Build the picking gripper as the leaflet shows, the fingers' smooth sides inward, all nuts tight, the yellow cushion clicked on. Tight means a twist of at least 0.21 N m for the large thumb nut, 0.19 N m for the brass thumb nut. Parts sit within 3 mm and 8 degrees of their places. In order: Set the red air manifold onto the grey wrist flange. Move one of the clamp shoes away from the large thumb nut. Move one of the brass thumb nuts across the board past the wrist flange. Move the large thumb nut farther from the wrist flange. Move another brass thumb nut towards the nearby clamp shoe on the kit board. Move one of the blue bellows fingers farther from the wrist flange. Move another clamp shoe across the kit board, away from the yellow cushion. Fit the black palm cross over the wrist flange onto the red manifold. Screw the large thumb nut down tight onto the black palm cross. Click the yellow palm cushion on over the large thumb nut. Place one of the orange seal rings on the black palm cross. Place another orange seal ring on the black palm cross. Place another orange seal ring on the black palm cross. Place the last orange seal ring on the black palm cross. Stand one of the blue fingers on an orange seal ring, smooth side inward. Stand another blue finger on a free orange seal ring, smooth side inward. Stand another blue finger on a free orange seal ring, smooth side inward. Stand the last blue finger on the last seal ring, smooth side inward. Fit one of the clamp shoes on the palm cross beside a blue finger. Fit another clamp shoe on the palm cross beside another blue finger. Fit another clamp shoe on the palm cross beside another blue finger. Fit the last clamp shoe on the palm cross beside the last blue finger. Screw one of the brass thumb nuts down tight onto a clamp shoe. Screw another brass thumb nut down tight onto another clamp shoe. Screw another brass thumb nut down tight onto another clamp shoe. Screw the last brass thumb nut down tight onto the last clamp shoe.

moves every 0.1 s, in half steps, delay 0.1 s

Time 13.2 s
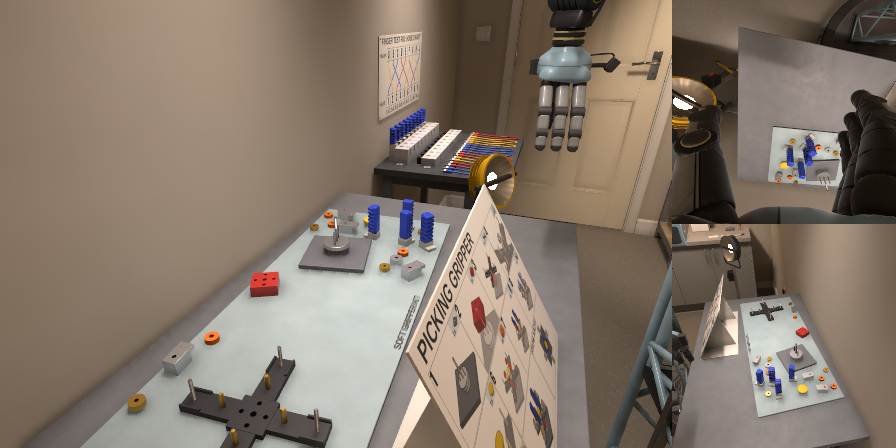C525 R620555482500600500467500405152t500408676i530590678m500590678r470590678e591377453

hold
Ri500503499r500503499
Ri500513494r500513494
Ri500520490r500520490
Ri500527483r500527483
Ri500521485r500521485
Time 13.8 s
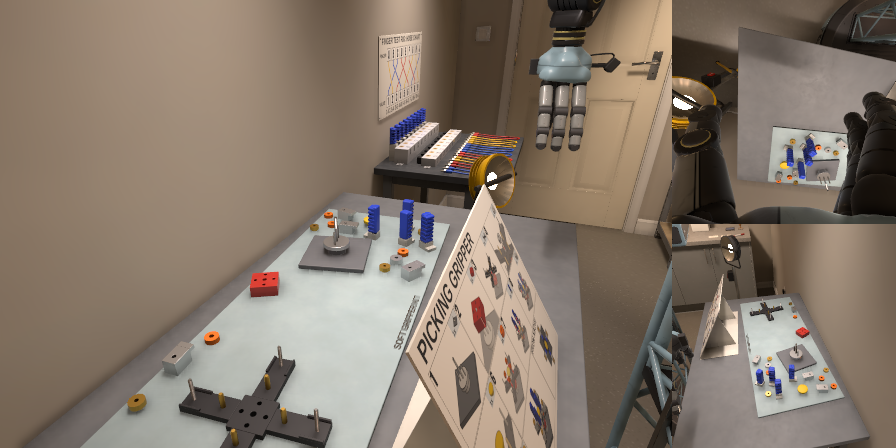C525 R620555482500600500467500405152t500408676i530606671m500590678r470606671e591377453

Ri500513489r500513489
Ri500507494r500507494
hold
hold
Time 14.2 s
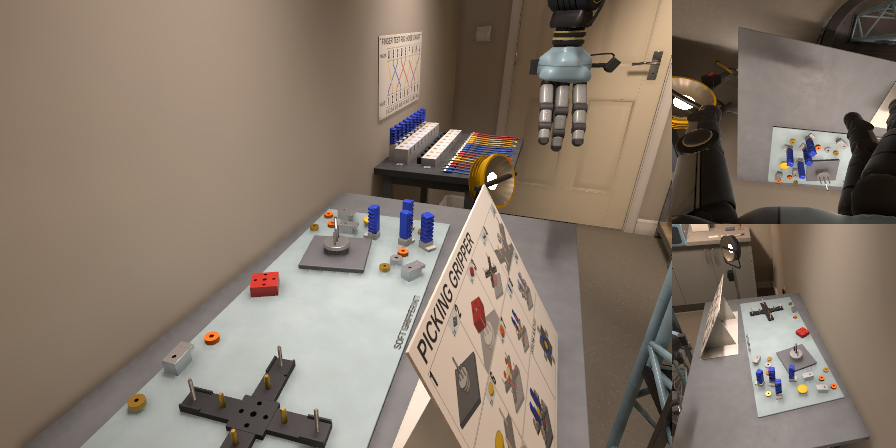C525 R620555482500600500467500405152t500407676i530625657m500590678r470625657e591377453

R500498500t500504500m500497500
R500496500t500507500m500493500
Rt500510500m500490500
Rt500510499m500490499
Rt500509499m500490499
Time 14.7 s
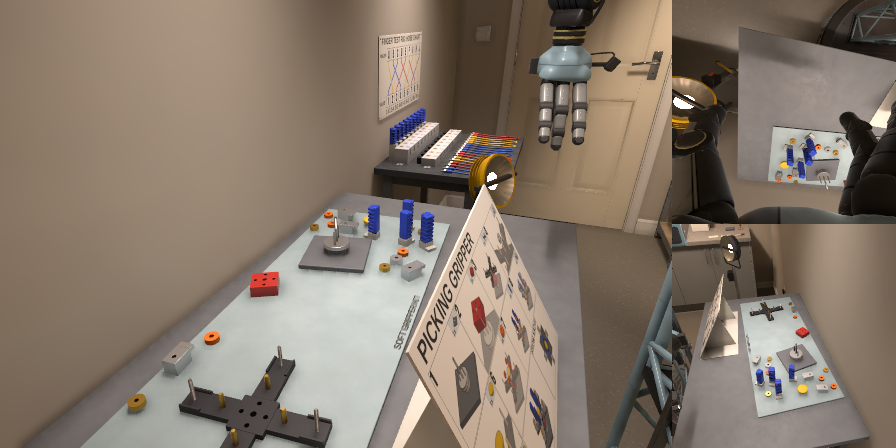C525 R620554482500600500467500405144t500415676i530625657m500582679r470625657e591377453

Rt500508500m500490500
Rt500507500m500490500
Rt500506500m500490500
Rt500507500m500489500
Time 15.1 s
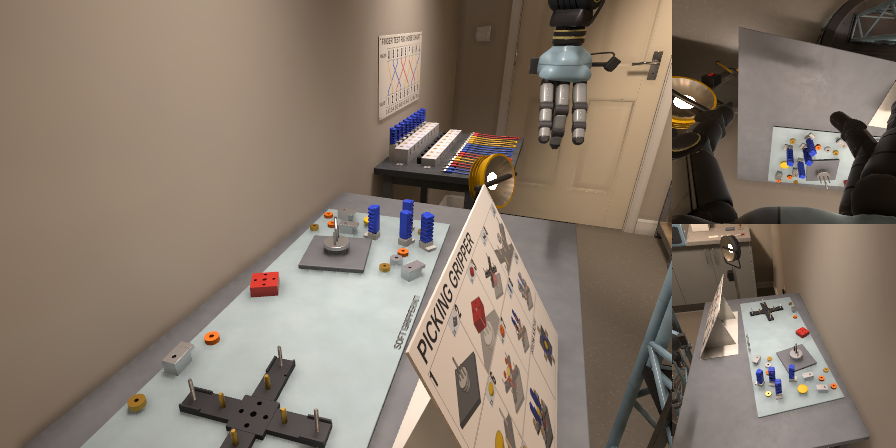C525 R620554482500600500467500405121t500425676i530625657m500569678r470625657e591377453

Rt500507500m500489500
Rt500508499m500489500 B499500494
Rt500509499m500489500 B498500480
Rt500509500m500489498 B496500463
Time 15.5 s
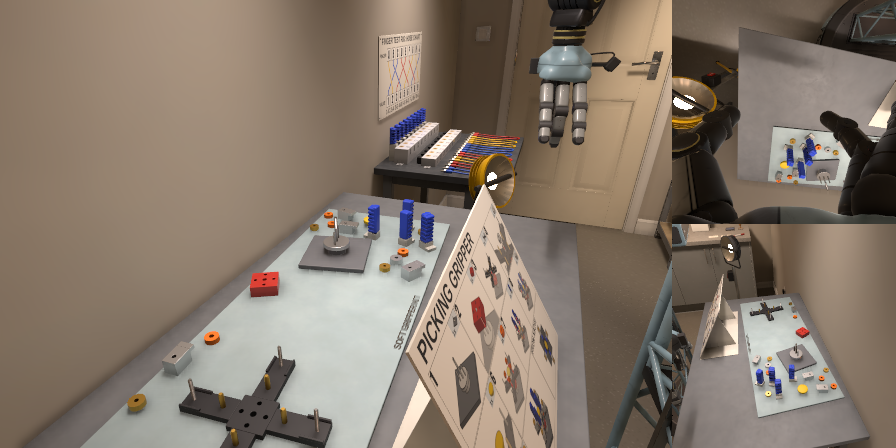C525 R621554482500600500467500406100t500433676i530625657m500556678r470625657e592377453

R504500498t500509500m500490494 B495500451
R504500498t500509500m500495497 B495500449
Rt500509500m500497497 B496500456
Rt500509499 B497500471
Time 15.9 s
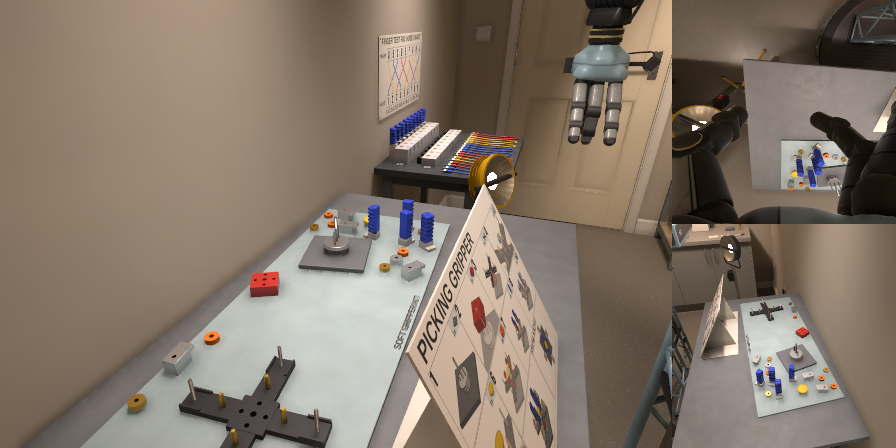C525 R640554477500600500456500410077t500443676i530625657m500543674r470625657e607377452

R497498501t500510494
R496498502t500504500i500498502m500493498r500498502
R496500500t500502499i500500501m500500499r500500501
Rt500502499m500499500
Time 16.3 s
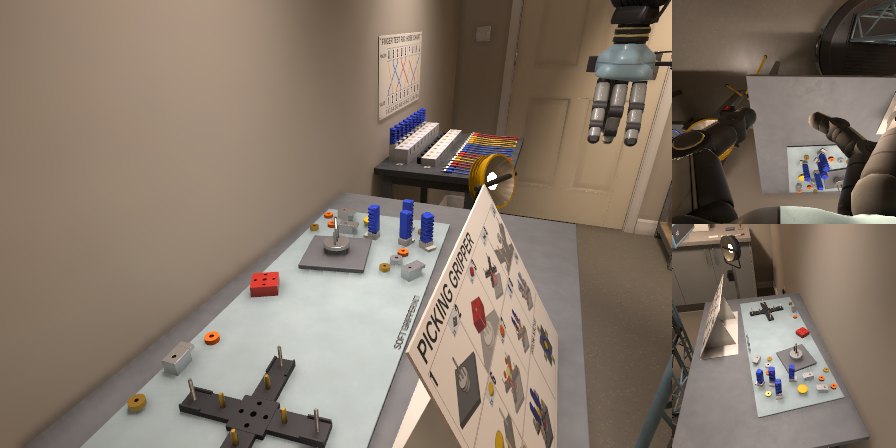C525 R647554475500600500451500413064t500453673i530625657m500541672r470625657e613377451

R501500498t500510497i500497503m500491498r500497503
Rt500500499i500499500m500503501r500499500
Rt500499498i500501499m500505501r500501499
Rm500507501
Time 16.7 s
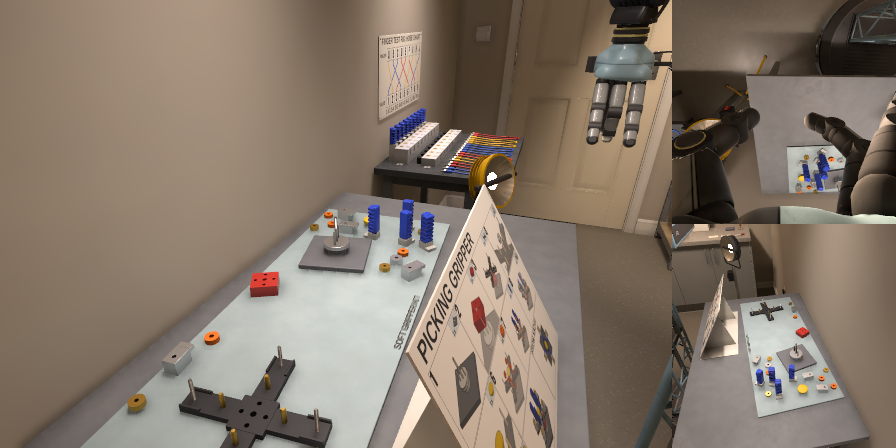C525 R647554475500600500451500413054t500458672i530622659m500536671r470622659e613377451

Rt500499498
hold
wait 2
R496500500500498500500
R492502502499494502500
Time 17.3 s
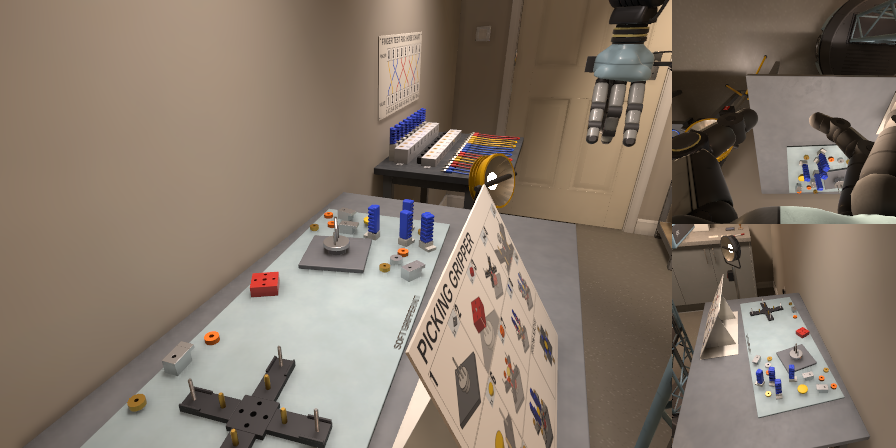C525 R647554475500600500451500413064t500455670i530625657m500543672r470625657e613377451

R486502503499490502500
R482504503499486502500
R477504503499482502500
R473506502498478503500
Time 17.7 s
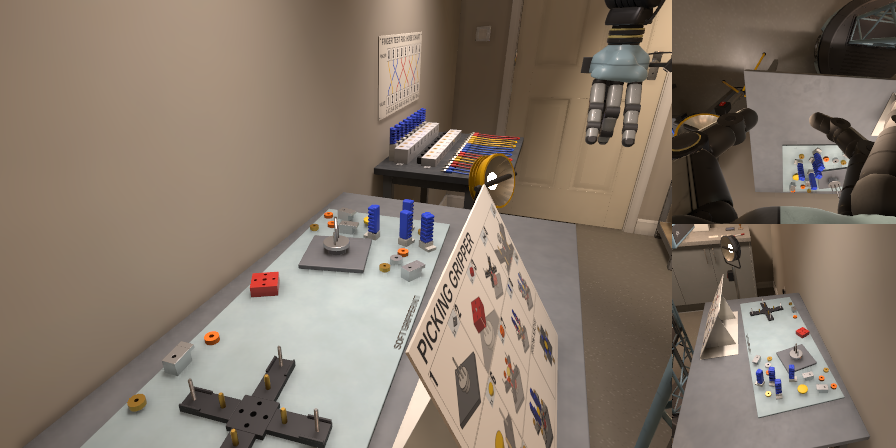C525 R644555476499600499457499410064t500455670i530625657m500543672r470625657e612377452

R467506504498474503500
R465506505497472505500
R460506504499468506500
R455508506499464506500
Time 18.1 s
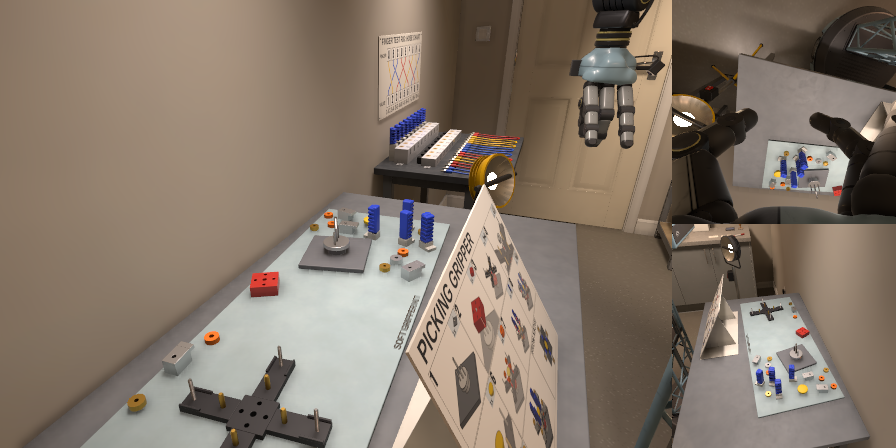C525 R638556476497600497474496404064t500455670i530625657m500543672r470625657e610378453

R450510505499462506500
R447510503498458508500
R442508503498454508500
R441508502498452508500
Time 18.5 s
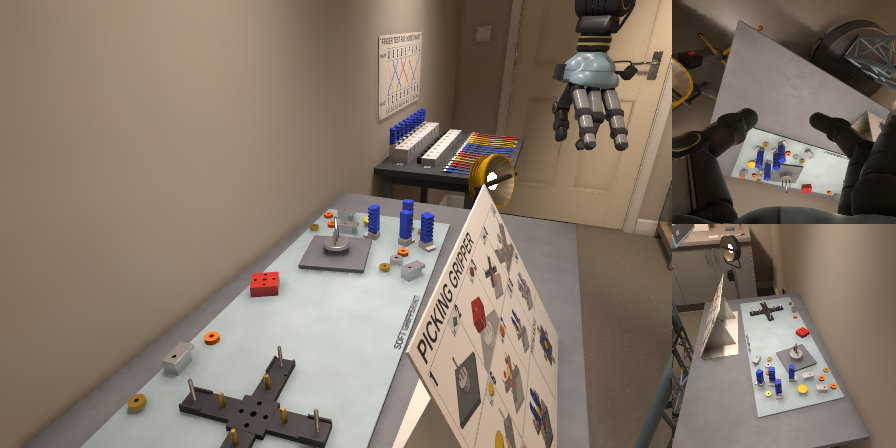C525 R628558477493600494501495400064t500455670i530625657m500543672r470625657e609379454

R436508502497448510500e475510511
R433510500498446511500e478510510
R431510498498442511500
R429510495497440512500
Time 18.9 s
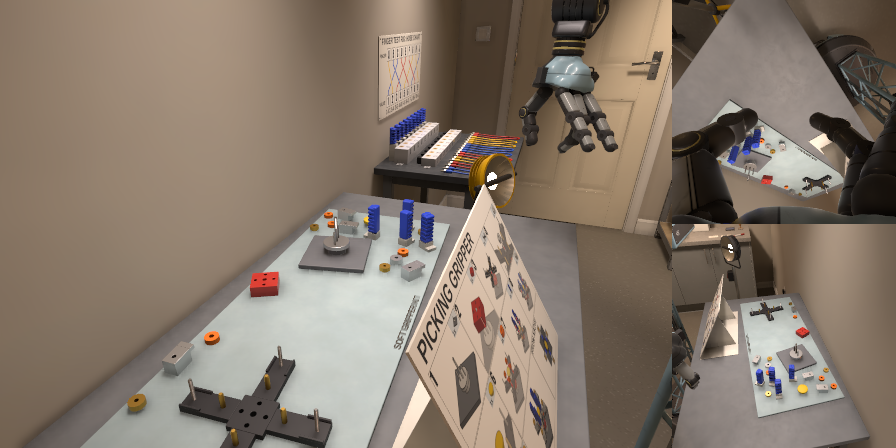C525 R615560477490599490538494408064t500455670i530625657m500543672r470625657e604381456

R429508495499438513500
R425508493499436513500
R425506490499434513500
R420506490500430516500
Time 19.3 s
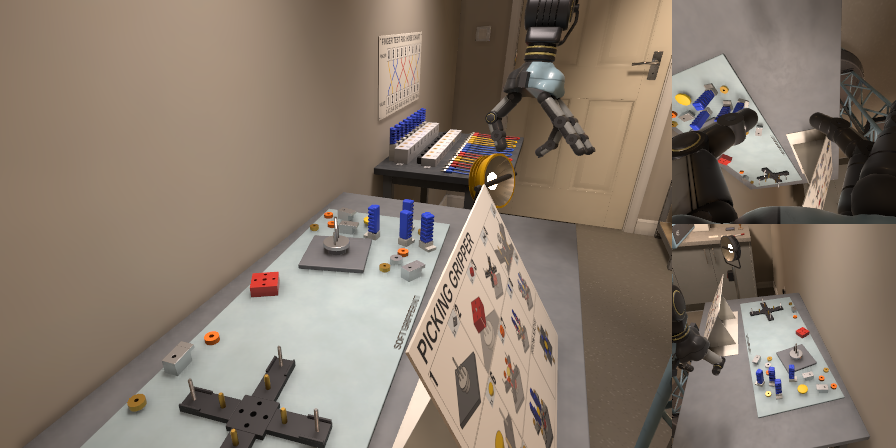C525 R600561476488598484574498433064t500455670i530625657m500543672r470625657e600383458

R421506488500428516500
R423506484499428518500
R421506483500426519500e472512509
R421504483500424519500e472512509
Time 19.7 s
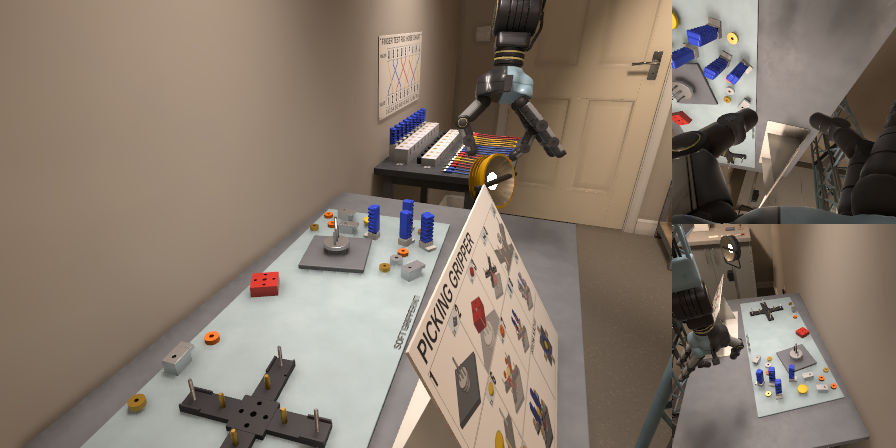C525 R584563473487596476597508479064t500455670i530625657m500543672r470625657e595385459

R422502482500424519500e470512508
R423502480501422522500e473512507
R424504478501422522500e474514508
R423502477501420522500e473514507
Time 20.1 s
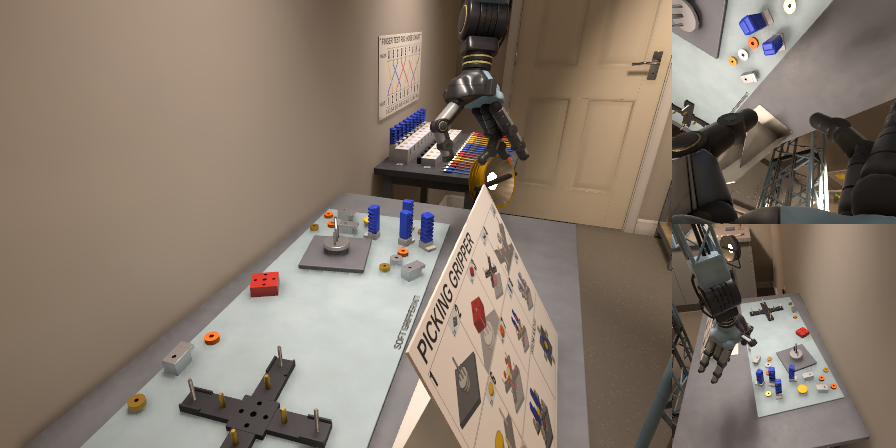C525 R568564470489595470592521533064t500455670i530625657m500543672r470625657e588387461

R424500476501420522500
R425500477501420522500
R427500478500420523500
R429500479500418523500
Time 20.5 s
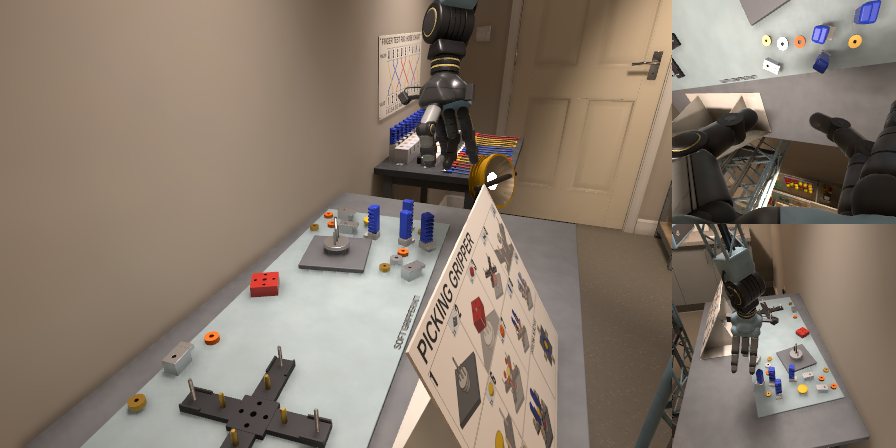C525 R553564465493594466555532577064t500455670i530625657m500543672r470625657e582390462

R430498477500418523500
R431498475500420523500
R431498475503420523500
R432496478503420523500e461508500
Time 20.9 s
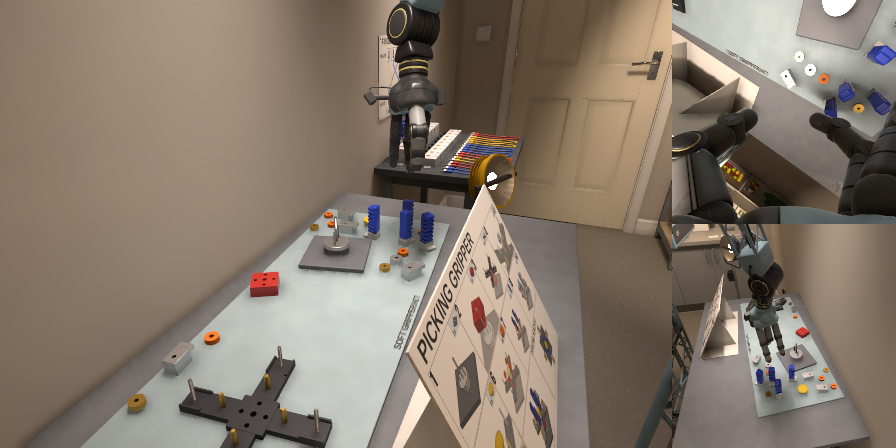C525 R539564460499593463497537593064t500455670i530625657m500543672r470625657e577393463

R432496478500420523500e462508501
R433496479501422522500e467512501
R435496480501422522500e469512500
R435494480501422522500
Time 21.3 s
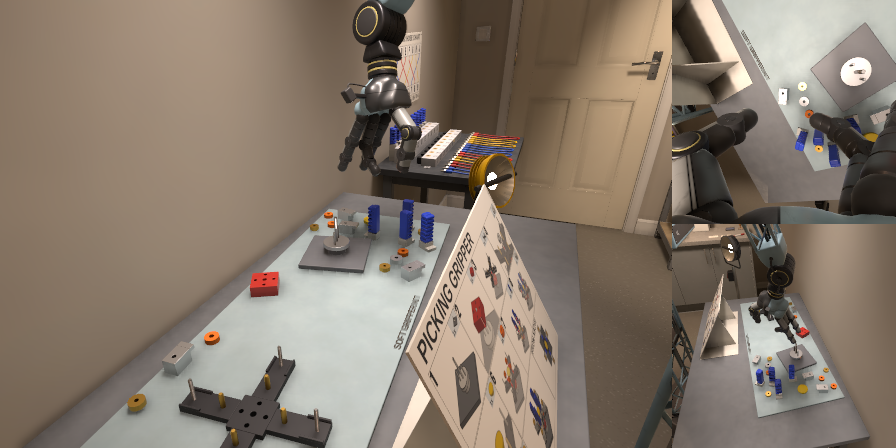C525 R525563456504594465441531575064t500455670i530625657m500543672r470625657e569394463

R435494480501424522500
R437494481502426520500
R436494483503428518500
R436492483501430517500
